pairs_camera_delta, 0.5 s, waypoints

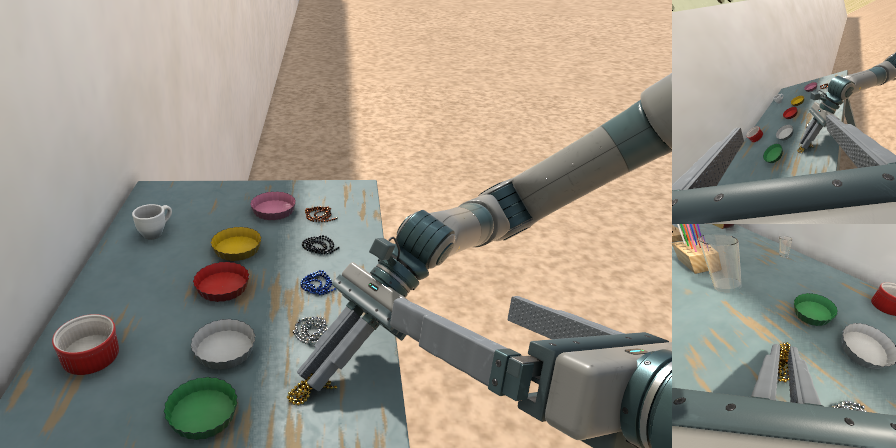R -33 217 848, -65 75 -15, -62 -40 67, 14. L 115 79 518, -51 -19 84, 85 5 53, 128. Camera 1472, -1 -86 -52

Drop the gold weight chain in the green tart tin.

R: position x=-1 y=-139 z=-84 rotation rx=+0.0 ry=-0.1 rz=+0.1 grip=-14 | L: position x=+1 y=+0 z=+0 rotation rx=-0.1 ry=-0.1 rz=+0.1
